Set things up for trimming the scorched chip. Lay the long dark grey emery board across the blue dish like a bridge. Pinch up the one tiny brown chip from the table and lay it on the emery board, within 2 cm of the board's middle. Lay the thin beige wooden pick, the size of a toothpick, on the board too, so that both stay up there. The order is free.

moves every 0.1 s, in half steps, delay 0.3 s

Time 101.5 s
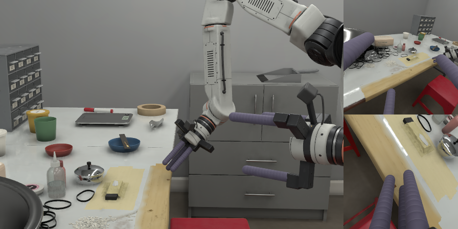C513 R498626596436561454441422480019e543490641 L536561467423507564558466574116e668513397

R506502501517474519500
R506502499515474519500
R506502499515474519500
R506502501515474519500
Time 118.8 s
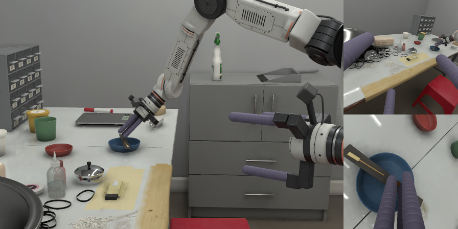C513 R455625677431571485431429485012e536502638 L536562467423507564558466574116e668513397

R504498499
hold
hold
hold
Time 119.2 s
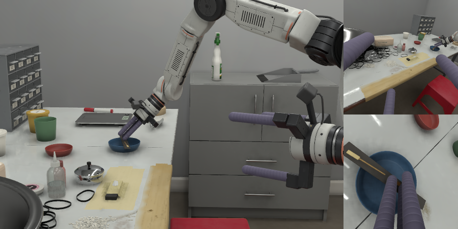C513 R455626677431571485431429485012e536502639 L536561467423507564558466574116e668513397

R502496500500500500503
R502494500
hold
hold
hold
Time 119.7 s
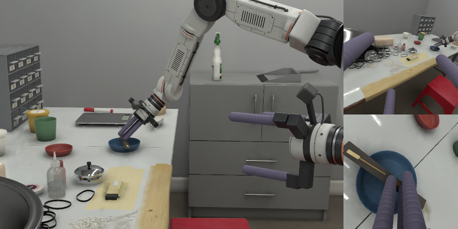C513 R455626677431571485431429485015e536502639 L536562467423507564558466574116e668513397

hold
R502494500
R502490500e502496501
R504482499e504488499
R506470501e504480493
R508454500500500500540
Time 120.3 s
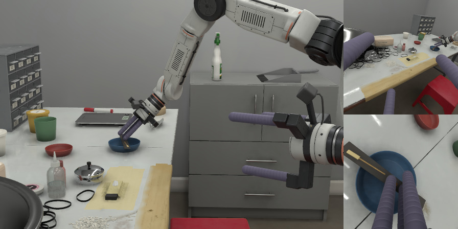C513 R455625677431571485431429485015e536502638 L536562467423507564558466574116e668513397

R515442501500500500540
R519430502500500500540
R523426503500500500540
R523430503500500500540
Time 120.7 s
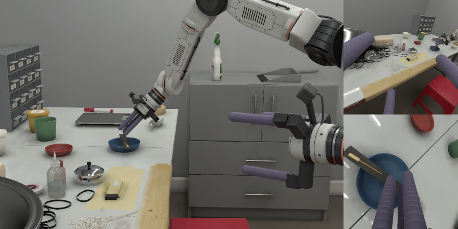C513 R457618677431571485431429485015e538494636 L536562467423507564558466574116e668513397

R522438505500500500540e517458484
R517452504500500500540
R513466501500500500522
R508480500
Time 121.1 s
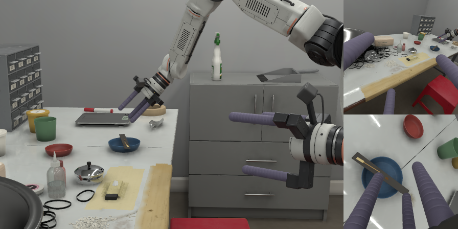C513 R461604677431571486431429485066e541486632 L536561467423507564558466574116e668514397

hold
hold
hold
hold
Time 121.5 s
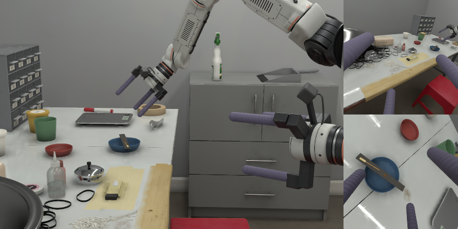C513 R463596678431571486431429485116e543480630 L536562467423507564558466574116e668513397

hold
hold
hold
hold
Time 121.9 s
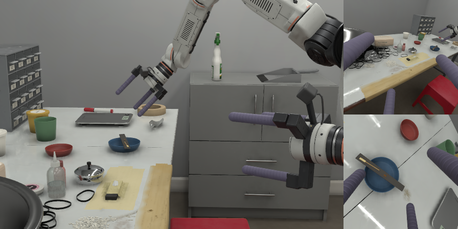C513 R463596678431571486431429485116e543480630 L536562467423507564558466574116e668513397

hold
hold
hold
hold
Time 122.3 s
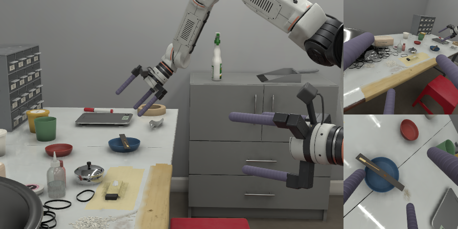C513 R463596678431571486431429485116e543480630 L536562467423507564558466574116e668513397

done
